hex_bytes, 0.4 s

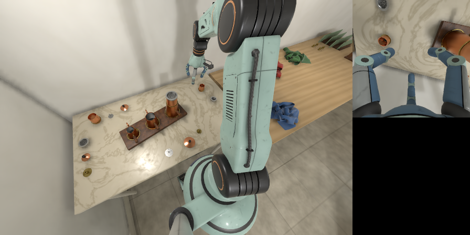R 114 500 594, 0 100 -2, -96 -1 -27, 80, tips 0 -48 147, 42 24 147, -42 24 147. Base. Camera 701, 0 86 51, 100 0 0

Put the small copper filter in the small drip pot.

62F4CAA6D8008008006EC800800800800800800800800800800800800
